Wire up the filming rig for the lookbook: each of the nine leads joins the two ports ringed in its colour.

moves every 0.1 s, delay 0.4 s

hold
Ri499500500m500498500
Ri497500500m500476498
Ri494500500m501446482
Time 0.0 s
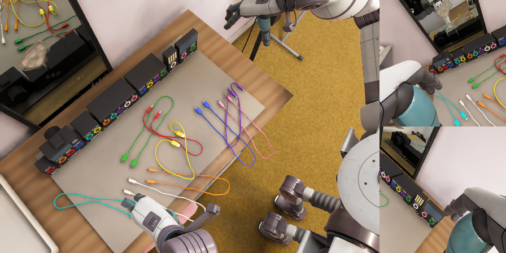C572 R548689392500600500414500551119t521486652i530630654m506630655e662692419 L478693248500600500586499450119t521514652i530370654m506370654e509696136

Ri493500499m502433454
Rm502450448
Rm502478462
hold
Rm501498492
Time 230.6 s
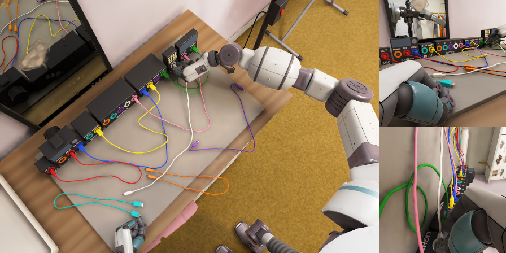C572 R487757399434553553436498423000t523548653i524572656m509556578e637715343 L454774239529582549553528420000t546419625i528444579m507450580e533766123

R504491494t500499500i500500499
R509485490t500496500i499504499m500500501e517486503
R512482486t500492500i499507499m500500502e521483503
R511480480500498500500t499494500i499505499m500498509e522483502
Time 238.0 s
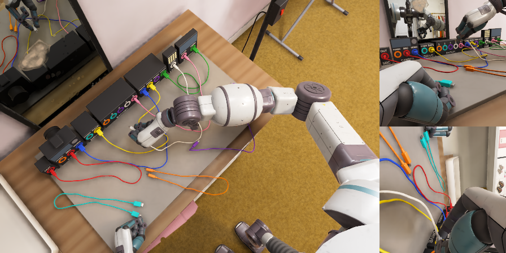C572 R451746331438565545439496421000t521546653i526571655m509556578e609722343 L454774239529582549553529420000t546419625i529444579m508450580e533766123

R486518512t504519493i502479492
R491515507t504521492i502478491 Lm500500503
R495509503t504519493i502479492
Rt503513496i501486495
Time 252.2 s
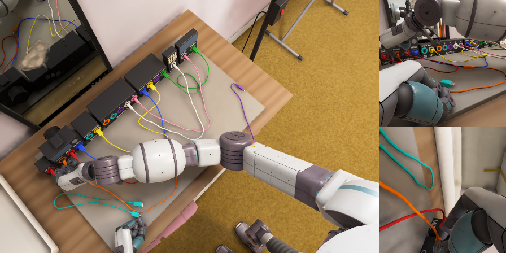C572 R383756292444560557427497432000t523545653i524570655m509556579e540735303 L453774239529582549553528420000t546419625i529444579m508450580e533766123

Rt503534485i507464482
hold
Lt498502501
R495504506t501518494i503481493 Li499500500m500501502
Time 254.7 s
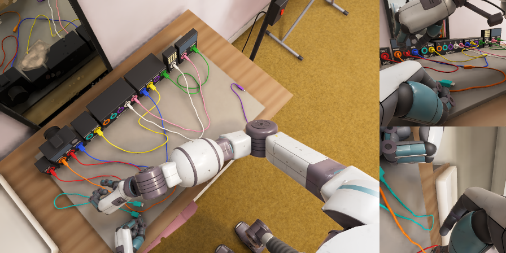C572 R423749269436565541444497417010t521537653i523580655m509554593e568742316 L454774239529582549553529420000t546419625i528444579m508450580e533766123

R499520500 Lt497500501
R499517501
R499513500
hold
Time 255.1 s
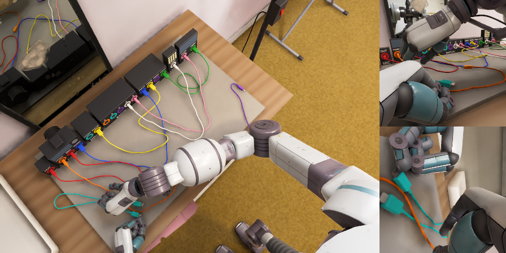C572 R425760267439570537445497416010t521537653i523580655m509554593e571743316 L454774239529582549553529420000t546419625i529444579m508450580e533766123

hold
hold
Rt500503500i500497500
Rt500504500i500495500
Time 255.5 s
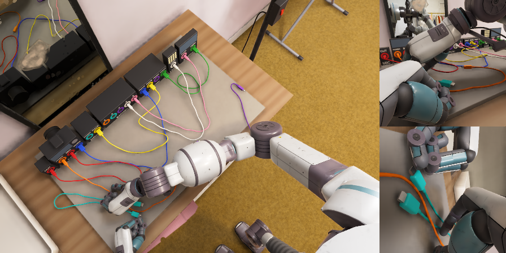C572 R425764267439570537446497416010t521537653i523580655m509554593e572745315 L454774239529582549553528420000t546419625i529444579m508450580e533766123

Rt500504500
Rt500504500i501495500
Rt500504500i501495500
Rt500504500i501495500
Rt500504500i501495500 Li500501501
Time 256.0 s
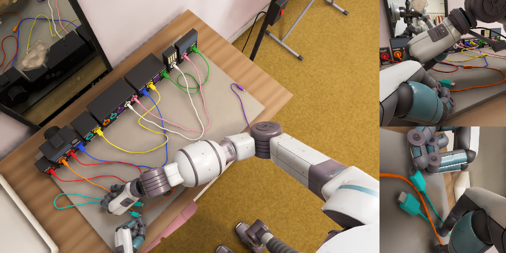C572 R425764267439570537446497416004t522540653i524576655m509554593e572745315 L454774239529582549553528420000t546419625i529444579m508450580e533766123

R499502501t499504500i500495500 Lm500500502
Rt499504500i500495500
Rt500504500i501495500 Lt497501501
Rt500505500i501494499 Lm500501502
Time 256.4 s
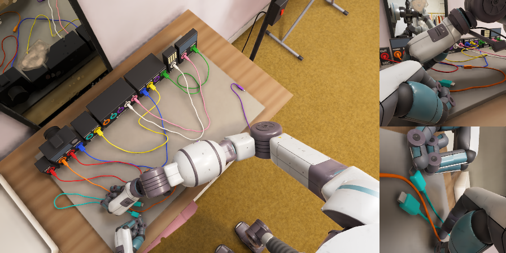C572 R425764267439570537446497416000t522544653i525570655m509554593e572745315 L454774239529582549553528420000t546419625i529444579m508450580e533766123

Rt500506500i501494499
Rt500507499
Rt500506498
Rt501509497i502489497m500500497
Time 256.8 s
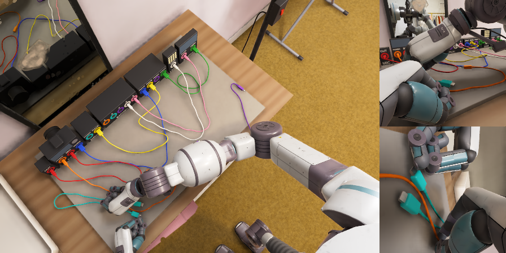C572 R426765267439570537446497416000t521546654i525567656m509554593e572745315 L454774239529582549553529420000t546419625i528444579m508450580e533766123

Rt501513495i502485495m500499496
Rt501515495i502484495
Rt501514495m500500496
Rm500500496
R498502501t501516495i502486495m500500496
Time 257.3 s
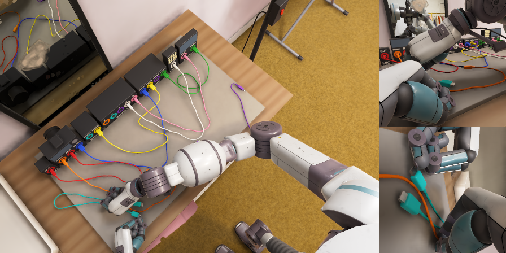C572 R426765267439570537446497416000t522548654i525566656m509554591e572745315 L453774239530582549553529420000t546419625i528444579m508450580e533766123

Rt501516495m500500496
R498502500m500500496
R498502500m500500496
Rm500500496
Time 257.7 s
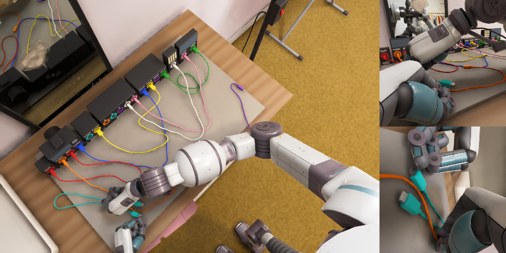C572 R426765267439570537446497416000t521548654i525564655m509554586e572745315 L453774239530582549553529420000t546419625i528444579m508450580e533766123

R498498501499500498500m500501497
R498491502498500496500
R497482504496499493500m500502499
R497473505493498490500 Lm500501503
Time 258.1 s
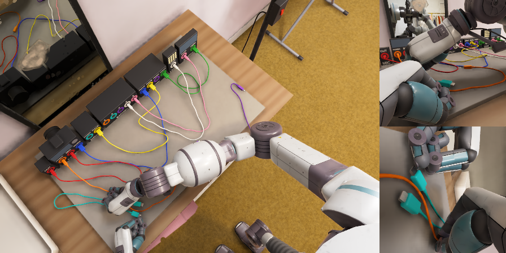C572 R425765268439570537446497416000t521549654i525564655m509554581e572745315 L453774239530582549553529420000t546419625i528444579m508450580e533766123

R497468507492497487500
R498468510492496486500
R500473516494494489500
R505482523496489493500e497479517
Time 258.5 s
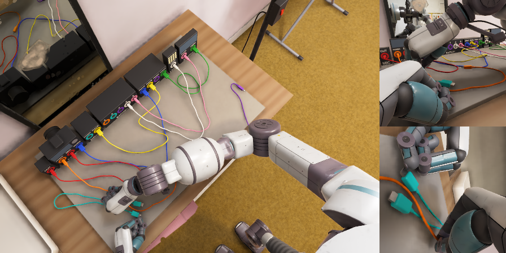C572 R425759268444576533446497416000t521549654i525564655m509555579e566738320 L453774239530582549553529420000t546419625i528444579m508450580e533766123

R510493530498486496500
R513501534499484500500
R512508532501485503500 Lm500500502
R509513524502488506500
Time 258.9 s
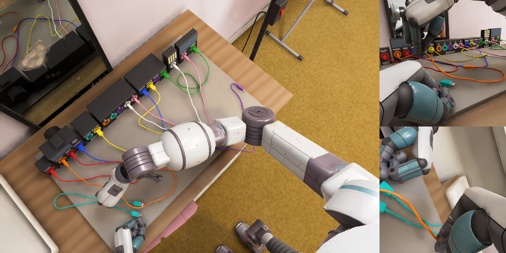C572 R426747273455586522453497412000t521549654i525564655m509556579e560727327 L453774239529582549553528420000t546419625i528444579m508450580e533766123

R507517514502493508500
R505520507502496510500
R503523503503498512500
R502524502503499513500
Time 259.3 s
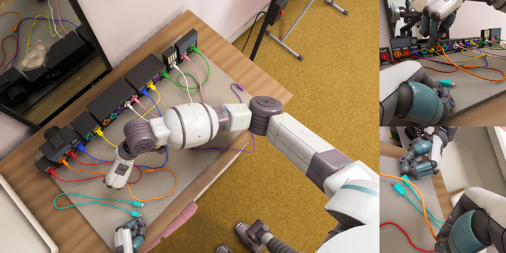C572 R432747285449585511473497404000t521549654i525564655m509556579e569725333 L453774239529582549553528420000t546419625i528444579m508450580e533766123

R502521502502499511500
R502516501502499509500
R501511501502500506500
hold
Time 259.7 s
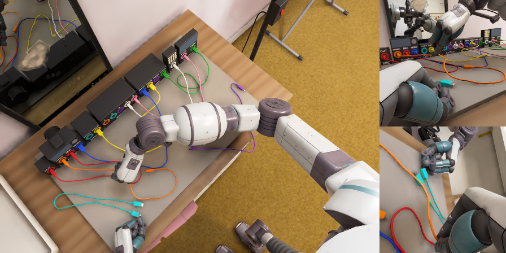C572 R433755288435576511480497402000t521549654i525564655m509556579e579733331 L453774239529582549553529420000t546419625i528444579m508450580e533766123

Li500501501
hold
hold
Rt501513496i502489496m500500501
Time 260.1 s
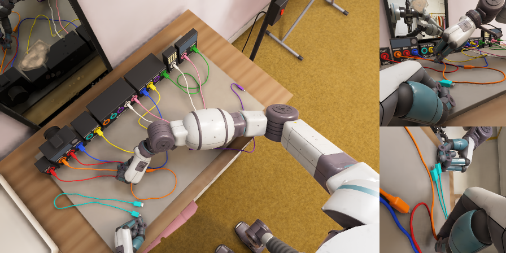C572 R434761289427567512481497402000t521549654i525564655m509556579e584736329 L453774239529582549553529420000t546419625i528444579m508450580e533766123

Rt501502498i500503500m500499506
Rt500491499i498512500m500500507
Rt500487499i498516500m500498510
Rt501486500i498520499m500499509
Rt500492500i499511499m500500503 Lm500501503
Ri499504500m500500503
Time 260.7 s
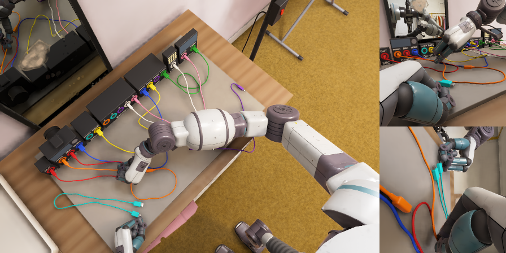C572 R434761289427567512481497402000t521546653i525566656m509555584e584736329 L453774239529582549553529420000t546419625i528445579m508450580e533766123

Rm500500502
R498498500 Lt497501501m500500503
R499492500t500501500i500499500
R502484501499499500500
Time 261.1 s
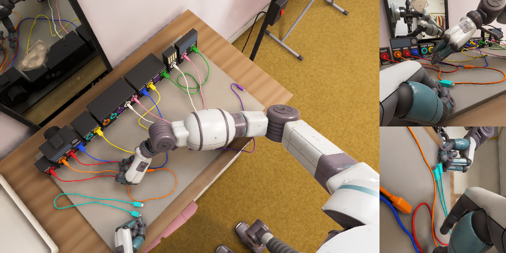C572 R434761289427567512481497402014t521534653i523583654m509554591e584736329 L453774239529582549553529420000t546419625i528445579m508450580e533766123

R506477501499497500500
R515472501500494500500
R527470503500490501500
R539478504499486501500
R548495504499482501500
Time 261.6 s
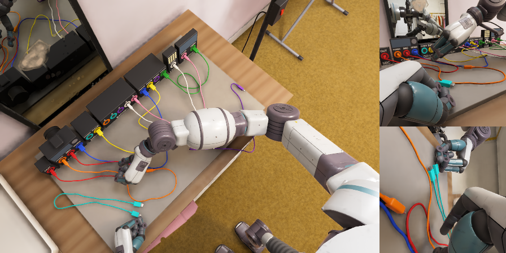C572 R435755289427567511482496402013t521535653i523582655m509554593e585734331 L453774239529582549553529420000t546419625i528445579m508450580e533766123

R545513504499483501500
R533525503499487501500
R520528501500492500500
R512522501500495500500
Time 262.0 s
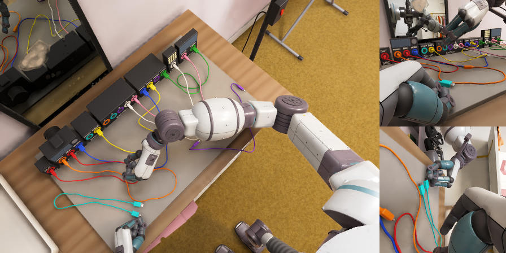C572 R449744289425566499498496400012t521535653i523582655m509554593e596729337 L453774239529582549553529420000t546419625i528445579m508450580e533766123

R506514501500497500500
hold
hold
R498501501
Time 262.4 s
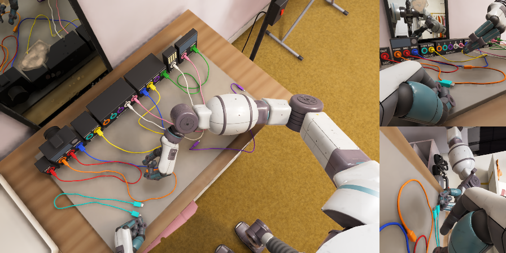C572 R462753289425564486515496401012t521535653i523582655m509554593e605732336 L453774239529582549553529420000t546419625i528445579m508450580e533766123

hold
R499504501500499499500t500499500
R499508501500498499500t500503500i500497500m500500499
R498512502500497500500t500500501i500499500m499500500
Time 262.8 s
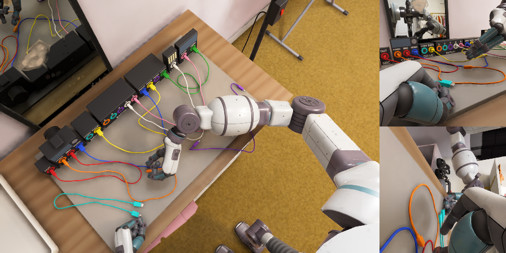C572 R464755289425564485517496401012t521535653i523582655m509554593e606732335 L453774239529582549553529420000t546419625i528445579m508450580e533766123

R498515502500497500500t500501500i500499500
R498515501t500506499i501494499m500500498
R498514500t500501500i500499500m501500500
R499513500m500500501e500500500
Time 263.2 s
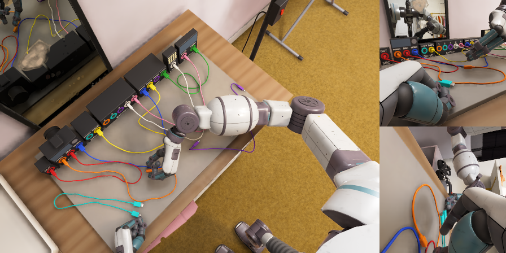C572 R464758289426564483519496402010t521536653i523580655m509554592e605733335 L453774239529582549553529420000t546419625i528445579m508450580e533766123

R499512500
R499509501
Rt500499500i500501500
hold
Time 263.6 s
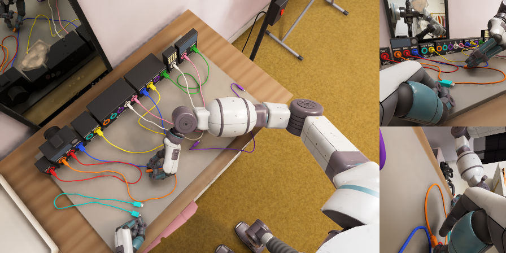C572 R464764289426564482521496402008t521538653i523578655m509554592e605734334 L453774239529582549553529420000t546419625i528445579m508450580e533766123

Lt497502501
R499503500501499499500t501498500
hold
R499503500500500499500
Rt501503500i500498500 Lt497501502
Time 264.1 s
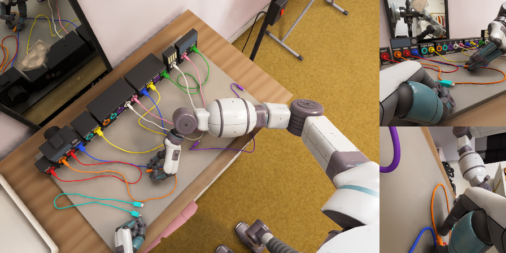C572 R464765290426564482521496402009t520537653i523579655m508554593e605735334 L453774239529582549553529420000t546419625i528445579m508450580e533766123

Rt501504500i501497500
Lm499500502
Rt501505500i501496500
Ri501495500
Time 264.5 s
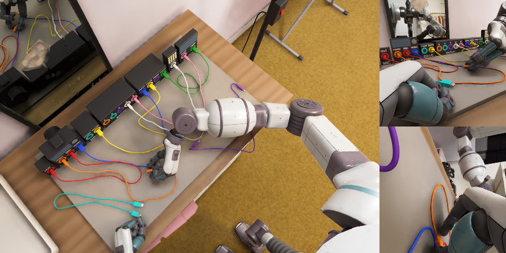C572 R464765289426564482521496402010t521536653i523579654m508554593e605734334 L453774239529582549553529420000t546419625i528445579m508450580e533766123

Rt501504500
R498503501t501505500i501494500
Rt500505500i501493500
Rt500505500i501492499 Lm500501503
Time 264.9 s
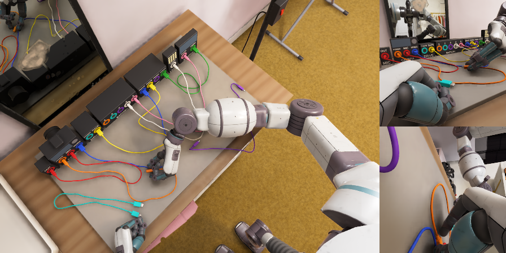C572 R464765289426564481521496402005t521540653i523578655m508554593e605734334 L454774239529582549553528420000t546419625i528445579m507450580e533766123

Rt500505500i501490499
Rt500505500i501489499
Rt501505499i502490498m500500499
Rt501515495i503480494m501500497
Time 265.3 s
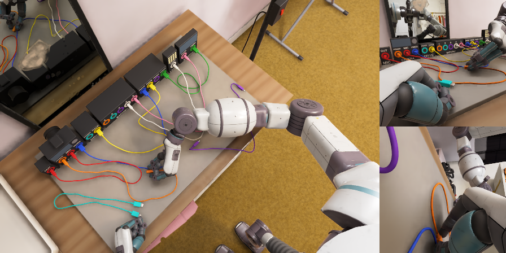C572 R464765289426565481521496402000t521545654i523576656m508554593e605734334 L454774239529582549553528420000t546419625i528445579m507450580e533766123

Rt502524491i505471489m501499496
Rt503527490i506469488m500500496
Rm500500496 Lt497501501
Rm500500496
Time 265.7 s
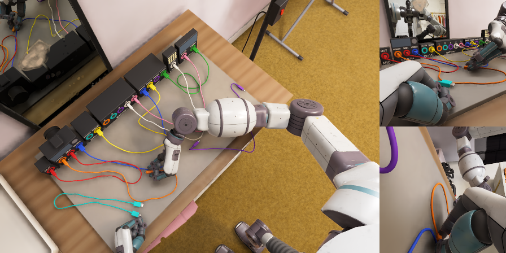C572 R464765289426565481521496402000t521547654i524574657m508554592e605734334 L453774239529582549553528420000t546419625i528445579m507450580e533766123

Rm500500496
Rm500500496
hold
Rm500500496
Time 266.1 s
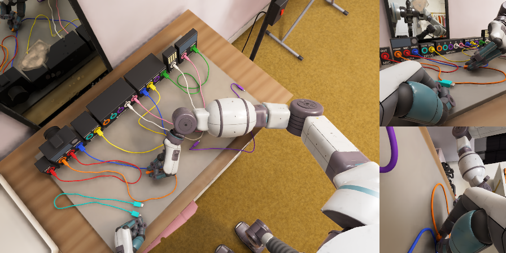C572 R464765289426564481521496402000t518549653i524573657m509554587e605734334 L453774239529582549553528420000t546419625i528445579m507450580e533766123

hold
R498500501
R498495501m500501498 Lm500501502
R497487502501501500500t505522492i505472490
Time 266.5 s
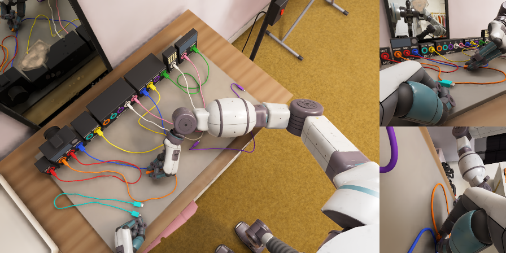C572 R464765289426564481521496402000t518549653i524573657m509554583e605734334 L453774239529582549553528420000t546419625i528445579m507450580e533766123

R496482503500502500500t504515495i503479493m500501498
R493478505500505500500t504512496i503483494m500501498
R489474509500510500500m500501499
R483470514500515500500t504514496i503484495
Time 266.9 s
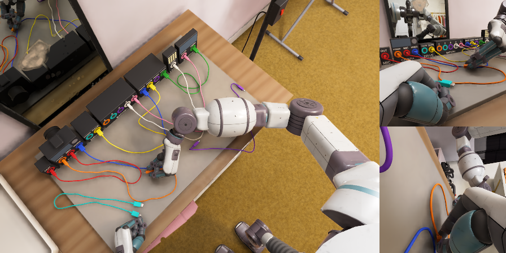C572 R463762290426565482521497402000t518548653i524573657m509555580e605734335 L453774239529582549553528420000t546420625i528445579m508450580e533766123

R478470519500520500500
R473476523500524500500t504518495i503483495 Lt497500501
R471489524500527500500t504520493i503480493 Li500499500
R469498525500528500500t504522492i503477492 Li500500501
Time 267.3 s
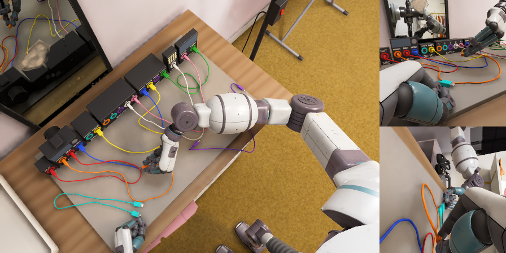C572 R459751294424565493507497400000t519546654i524571656m509556578e604730337 L453774239530582549553528420000t546420625i528445579m508450580e533766123

R468502526500529501500t505524491i503474490
R468505526501529501500t506526490i504472489 Li500500501
R468510525501528500500i505471489
R469514524501524500500 Lm500500502
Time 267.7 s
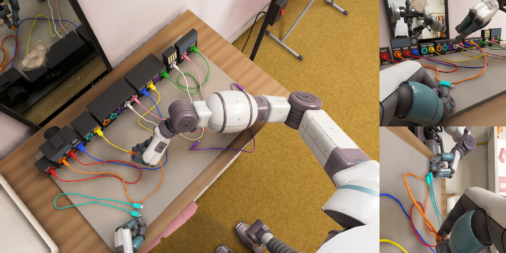C572 R448744305428566521469497405000t519548654i525572657m509556578e600729338 L453774239530582549553528420000t546419625i528444579m508450580e533766123

R472518524501516500500
R476520521501508500500
R481520518
R486518514501501500500
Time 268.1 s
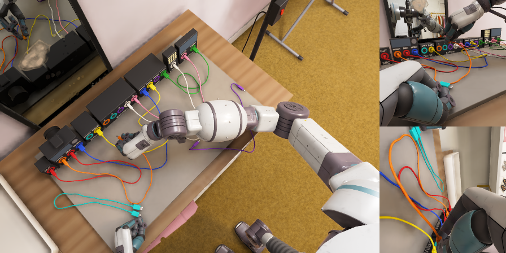C572 R435747318441566547435497424000t518548653i526571657m509556578e589738329 L453774239530582549553528420000t546419625i528444579m508450580e533766123

R490516509
R493512505t507523491i502475490
Rt506516495i500482494
Rt506513496i500485495
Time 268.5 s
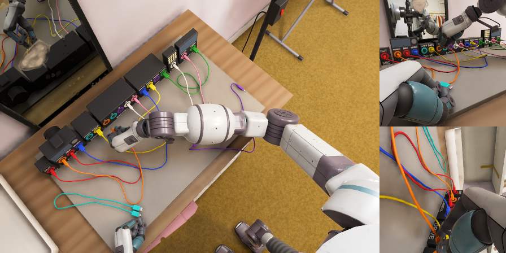C572 R427754326445565552430497429000t518548653i527571657m509556578e583739326 L453774239529582549553529420000t546419625i528444579m508450580e533766123

Rt506515495 Lm500501503
hold
Rt504516495 Li500501500
R498502502500501500500
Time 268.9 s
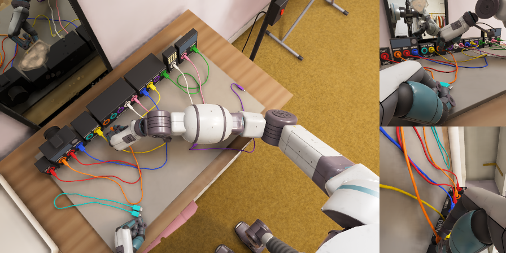C572 R426757327445565552430498429000t519547654i524572657m509556578e582739325 L453774239529582549553529420000t546419625i528444579m508450580e533766123

R495501504501503501500
R494500505501504502500
R493500505501504502500
R493501505
